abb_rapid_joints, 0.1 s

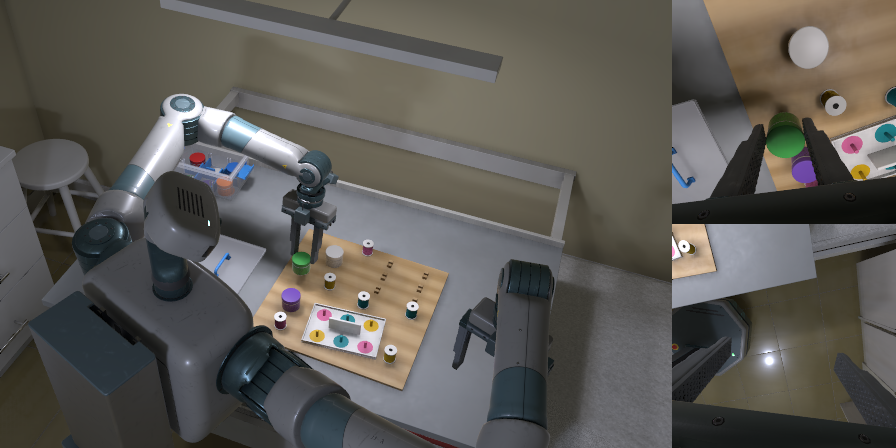R joints 25 113 1 120 -58 101 -151, 334 -503 362, 0 0 -100, 0 -100 0, 128. L joints 95 32 -100 107 -81 82 84, 541 119 93, -13 -3 -99, 20 -98 0, 46. Torso joints 681. Base. Camera -430 -724 1431, 57 44 -69, 64 -77 4
T_ROB_R: MoveAbsJ [24.8,112.7,0.8,120.4,-57.9,101.2,-151.3], vmax, fine, tool0;
T_ROB_R: g_MoveTo 128.0;
T_ROB_L: MoveAbsJ [94.5,32.1,-100.1,106.7,-80.8,81.9,84.3], vmax, fine, tool0;
T_ROB_L: g_MoveTo 46.3;
Set_torso [680.5];
Set_base [0.0,0.0,0.0];

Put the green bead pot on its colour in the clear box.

T_ROB_R: MoveAbsJ [24.7,112.8,0.9,120.4,-57.9,101.1,-151.2], vmax, fine, tool0;
T_ROB_L: MoveAbsJ [98.0,38.1,-98.4,107.0,-77.4,86.7,75.4], vmax, fine, tool0;
T_ROB_L: g_MoveTo 45.0;
Set_base [-0.1,0.0,0.0];
